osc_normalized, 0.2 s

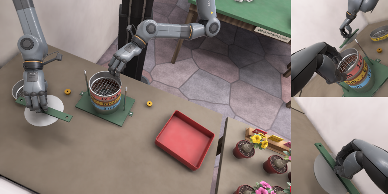R 610 -352 969, 33 5 -94, 93 17 33, 20, tips 17 30 122, 25 64 125, 6 68 125, -14 60 121. L 431 -84 1003, 26 -23 -94, -72 60 -35, 41, tips 16 -18 124, 26 -76 125, 6 -75 124, -15 -76 121. Base. Camera 1005 -62 1639, -56 13 -82, 2 99 14

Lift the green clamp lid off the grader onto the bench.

[0.067, -0.107, -0.178, 0.002, -0.022, 0.002, 0.89, 0.000, 0.000, 0.000, 0.000, 0.000, 0.000, 0.000, 0.000, 0.000, 0.000, 0.000, 0.000, 0.000, 0.000, 0.000, 0.000, 0.000, 0.000, 0.14, 0.000, 0.000, 0.000, 0.000, 0.000, 0.000, 0.000, 0.000, 0.000, 0.000, 0.000, 0.000, 0.000, 0.000, 0.000]
